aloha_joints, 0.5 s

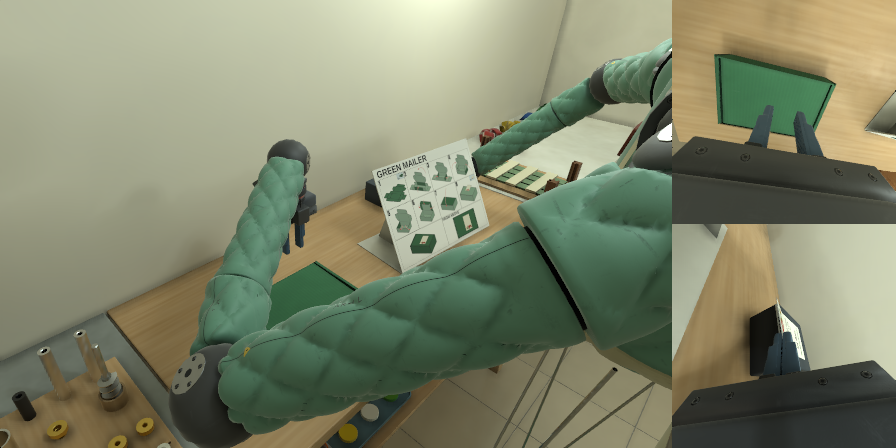R joints 50 73 -96 74 -148 -49 143, 722 -644 87, 72 67 -20, 33 -7 94, 0. L joints 51 27 -63 103 57 -102 52, 716 24 198, 0 0 -100, -21 -98 0, 30. Torso joints 874. Base. Camera 179 661 770, 47 -71 -53, -83 -56 2
[0.883, 0.469, -1.100, 1.801, 0.995, -1.786, 0.912, 0.27, 0.873, 1.270, -1.680, 1.283, -2.587, -0.864, 2.497, 0.00, 0.874, 0.000, 0.000, 0.000]

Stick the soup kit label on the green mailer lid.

[0.881, 0.472, -1.099, 1.806, 0.995, -1.785, 0.912, 0.27, 0.995, 1.319, -1.710, 1.343, -2.662, -0.806, 2.609, 0.00, 0.875, 0.000, 0.000, 0.000]
